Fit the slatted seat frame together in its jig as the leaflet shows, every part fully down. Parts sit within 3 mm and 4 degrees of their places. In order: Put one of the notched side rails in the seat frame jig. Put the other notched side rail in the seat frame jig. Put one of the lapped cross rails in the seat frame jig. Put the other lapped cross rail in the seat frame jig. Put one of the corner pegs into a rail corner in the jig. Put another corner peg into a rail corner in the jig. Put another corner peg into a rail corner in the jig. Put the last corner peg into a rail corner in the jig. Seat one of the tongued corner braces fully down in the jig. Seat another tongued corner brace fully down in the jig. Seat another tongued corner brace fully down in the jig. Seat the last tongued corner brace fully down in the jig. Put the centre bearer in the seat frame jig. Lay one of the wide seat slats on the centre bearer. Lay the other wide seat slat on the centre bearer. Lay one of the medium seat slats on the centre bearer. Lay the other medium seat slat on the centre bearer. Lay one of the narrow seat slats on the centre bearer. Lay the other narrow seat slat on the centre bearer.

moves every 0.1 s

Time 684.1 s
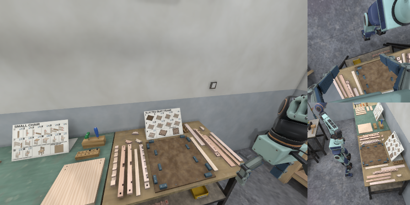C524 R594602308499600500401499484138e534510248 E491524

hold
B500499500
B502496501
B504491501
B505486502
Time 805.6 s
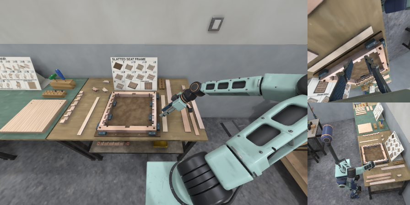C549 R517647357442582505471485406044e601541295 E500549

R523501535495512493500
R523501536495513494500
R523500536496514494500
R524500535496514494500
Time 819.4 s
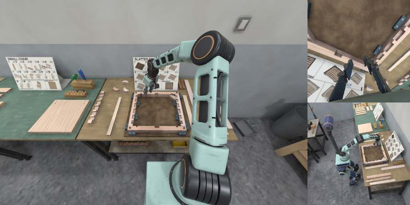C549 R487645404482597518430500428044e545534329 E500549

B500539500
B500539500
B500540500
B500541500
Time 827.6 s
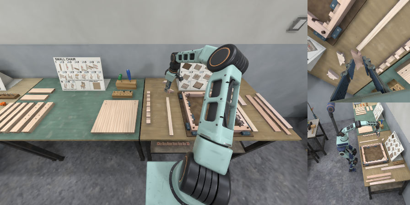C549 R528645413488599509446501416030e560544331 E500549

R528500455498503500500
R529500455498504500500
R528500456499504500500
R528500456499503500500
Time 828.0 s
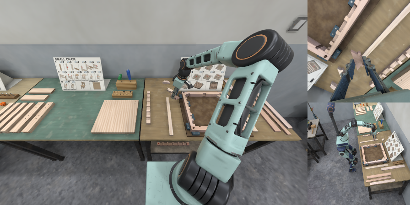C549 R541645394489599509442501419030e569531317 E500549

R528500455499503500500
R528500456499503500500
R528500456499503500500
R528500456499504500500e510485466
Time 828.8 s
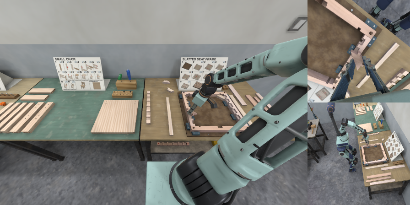C549 R566645356490599510433501425030e575515287 E500549

R527503458499503500500
R525506462499503500500
R517509473499503500500
R509510486
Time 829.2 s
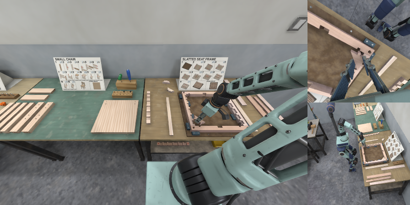C549 R575648342490599510430500428030e576513277 E500549

R503508495
R501503499
hold
hold
R500502501
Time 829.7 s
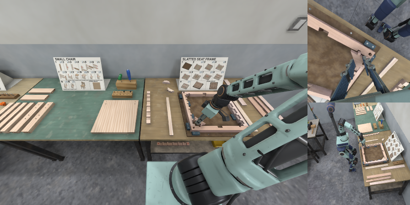C549 R575649341490599510430500428030e577513278 E500549

R500505502501500501500
R500506502
R500505501
R500503501
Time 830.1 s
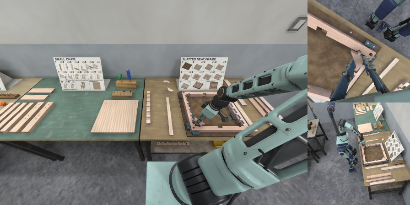C549 R575652342489599510430500428030e579515279 E500549

R500503500
R500504500
R500504499
R500503498
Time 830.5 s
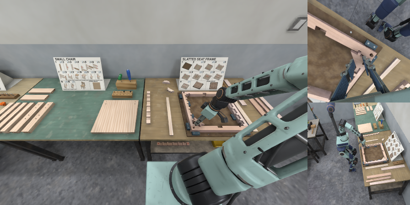C549 R575653342489599510430500428030e580515280 E500549

R500503497
R500504498
R500505499
R499504499
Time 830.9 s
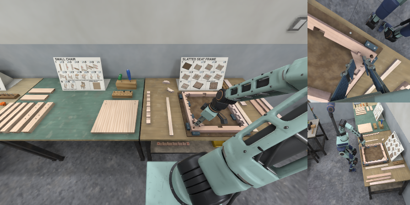C549 R575655341489599511431500428030e580516280 E500549

R500503500
hold
hold
hold
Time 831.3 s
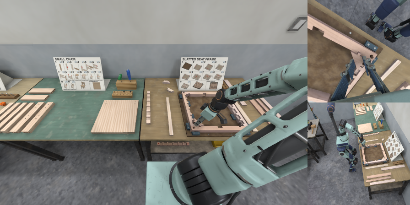C549 R575655341489599510431500428030e581516281 E500549

R500502500500500500510
R500502500500500500509
hold
hold
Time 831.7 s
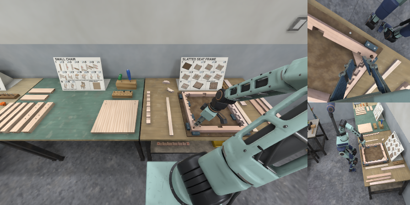C549 R575655341489599510431499428038e581516281 E500549

R500501500
hold
hold
R503498503
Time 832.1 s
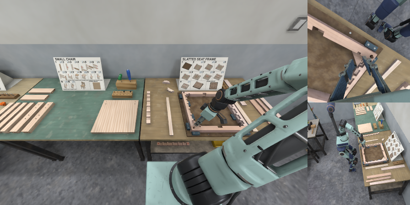C549 R575655341489599510431499428038e581516281 E500549

R506496507
R511499512
R514505513
R510510509
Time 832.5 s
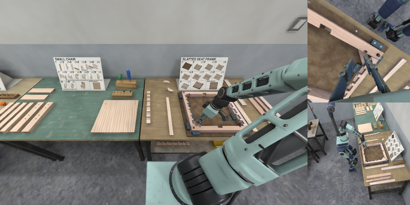C549 R580656346489599510431499428039e583518283 E500549

R503512504
R500510501
R500507500
hold
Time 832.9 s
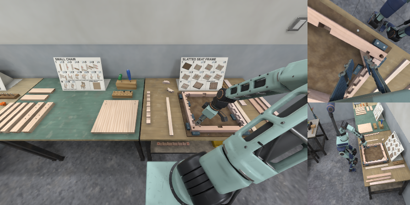C549 R580659347489599510431499428039e585521286 E500549

hold
R500495500
R499484502501499499500
R493474515503493497500
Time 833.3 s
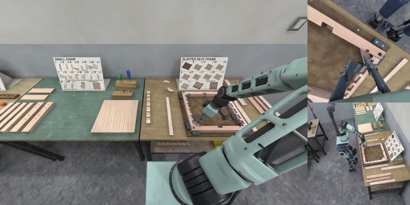C549 R580654348490599510432500427039e584519284 E500549

R486472529505486496529
R481482541506480495500
R479494547507477494500e501508521
R477500551508476493500
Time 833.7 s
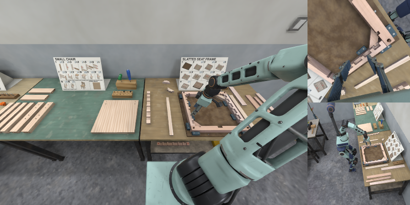C549 R571648365493598517458513410068e580519288 E500549

R477500551508476493500
R477499550507476492500
R478499550507476491500
R478500550507476491500
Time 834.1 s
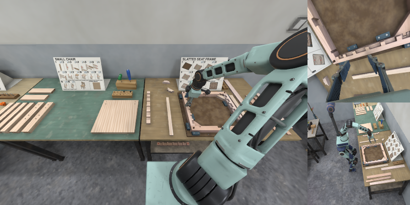C549 R561648387497597525495525403068e579524301 E500549

R477500550507476490500
R477500550507477490500
R477499550507477489500
R479499550506477488500
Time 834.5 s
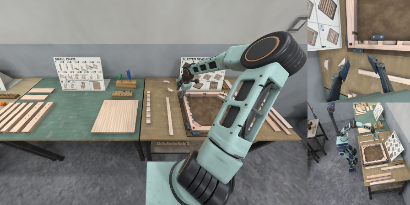C549 R551648409501594533533531411068e573531315 E500549

R478499550506477488500e488522529
R478500550506477488500
R478500550506477487500
R477500551505478487500
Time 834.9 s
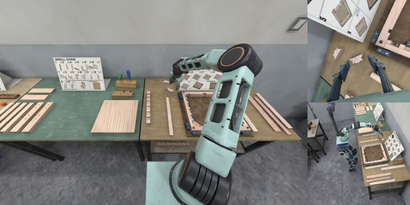C549 R540648430505591541566528431068e567542327 E500549

R478500551505478486500
R480499550505478486500
R481499551505478485500
R484499553505479485500
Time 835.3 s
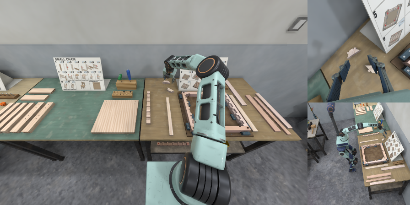C549 R531648452509587548589514458068e556556339 E500549

R488501553505480485500
R496510546504484487500
R503520536503488491500
R505522521502494495500
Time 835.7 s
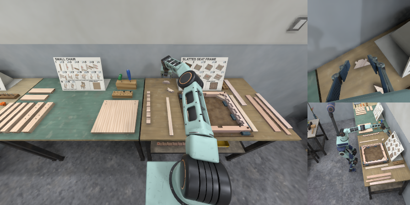C549 R529653469511584553598501479068e543577347 E500549

R504518509502498498500
R501508502
hold
hold
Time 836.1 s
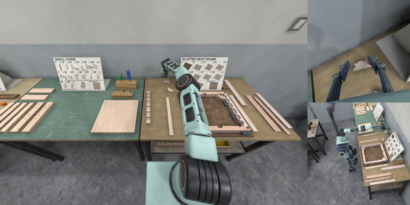C549 R530657470511583555598500479068e541582348 E500549

hold
R501506500500499499500
R502511500
R501516501
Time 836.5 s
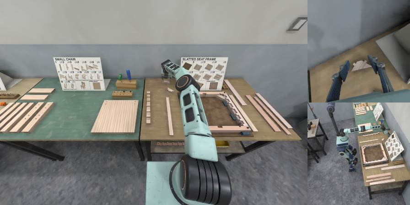C549 R530660470512583555598499480068e541583348 E500549

R501517501
R501514500
R501508500
R500503500
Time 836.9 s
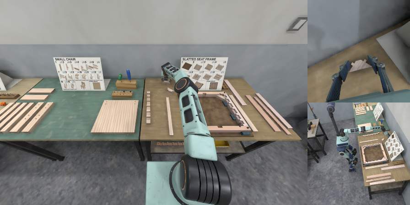C549 R531665471512583555598499480068e540587349 E500549

hold
hold
R500500500500499500482
hold
hold
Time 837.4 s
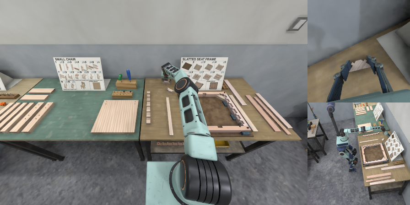C549 R530665471511583555598499481059e540587348 E500549

hold
hold
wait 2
R500500500500500500490
hold
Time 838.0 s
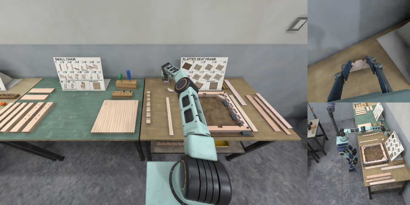C549 R530665471511583555598499481058e540587348 E500549

hold
hold
hold
R500490500
R500478499500501500500
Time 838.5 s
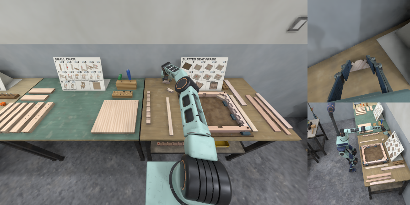C549 R530662471511583555598499481058e541586348 E500549

R499463495499502501500e509475496
R496456489498503502500
R495464475497508504500
R499480460495514506500
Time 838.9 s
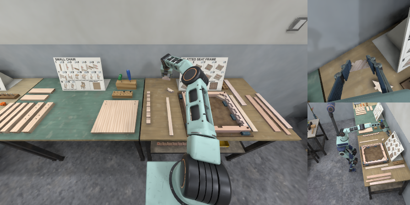C549 R529647463513585552596503472058e546571346 E500549

R513493454493517507500
R527498455492518507500
R534501457493519506500
R537501458493519505500e524480484
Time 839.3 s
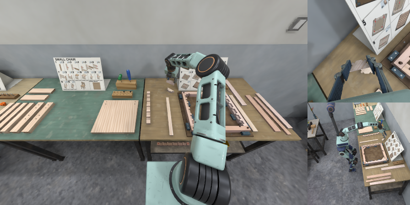C549 R539646446516589542586507450058e555555339 E500549

R539501459493519505500
R540501461494519505500
R540501462494519504500
R541501462494519503500
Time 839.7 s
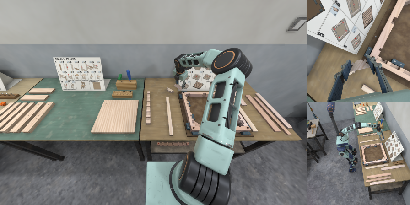C549 R558646427521594527566507425058e565547331 E500549

R542500462495520502500
R541500461495520501500
R540500461495519501500e515491485
R541501462495519500500e515492485
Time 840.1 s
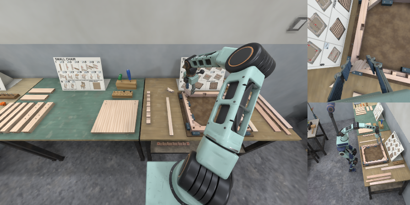C549 R576646411525596514541503409058e572540324 E500549

R541500462495519500500
R540500462496519499500
R540501461496519498500
R540500462496519498500
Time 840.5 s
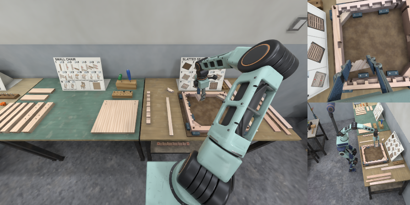C549 R594646394529596501514497401058e576536318 E500549

R540500462496519497500
R540500463497519496500
R540500463497519496500
R541499462497519495500e510499490
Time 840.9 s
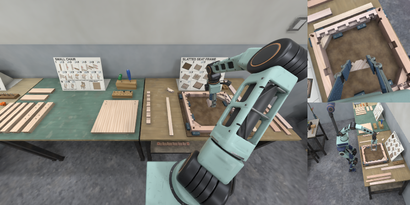C549 R612646378533594488485493401058e580534313 E500549

R540499462497518494500
R539500462498518494500
R540500462498518493500
R540500462498518493500
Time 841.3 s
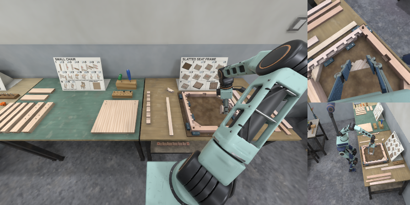C549 R629646362537590476458493409058e583534309 E500549

R541500461498518492500
R540500462498517492500
R538502465498516491500
R533505469498514492500
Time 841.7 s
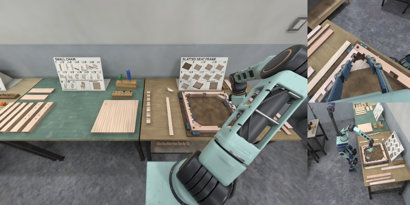C549 R646646347539585464436497423058e586535308 E500549

R523509478499509494500
R512511488500505497500
Re505505500
R501502500
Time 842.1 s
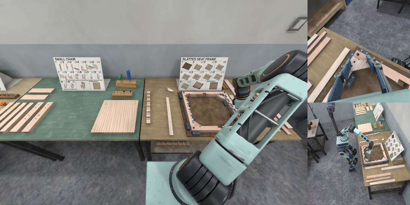C549 R651650342540583461431500428058e589538308 E500549

R500500500
hold
R499501501
R499504502
R499507502499499500500
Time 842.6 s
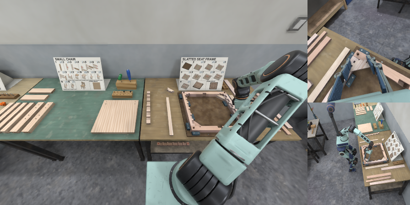C549 R651650342540583461431500428058e590539308 E500549

R500507502
R500505501
R500503500
R500503499
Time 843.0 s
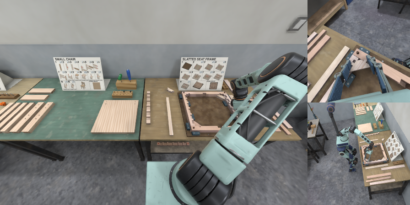C549 R651653343540583461432499427058e590540309 E500549

R500504499
R500504499
R500503498
R500503497
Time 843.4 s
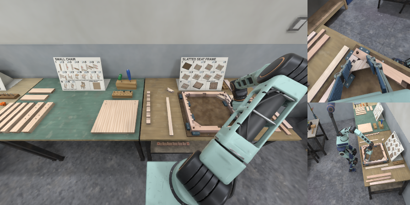C549 R651654342541583461432499427058e590541310 E500549

hold
R500502499
R500503499
R500503499
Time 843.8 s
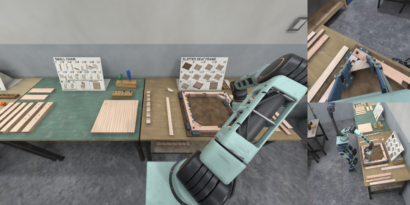C549 R651655342540583461432499427058e590541310 E500549

hold
hold
R500503500
R500503501500500499510
hold
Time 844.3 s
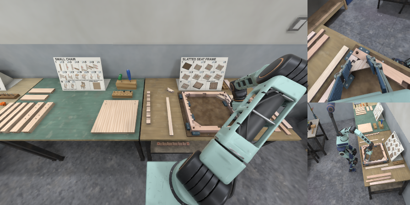C549 R651655342541582460431499427058e590542310 E500549

R500503501501500500500
hold
hold
hold
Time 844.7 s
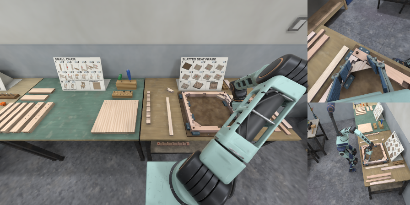C549 R651655342541582461431499427067e590542310 E500549

R499493501
R499484501501501500500
R500480501505506499500
R499485501510513498471
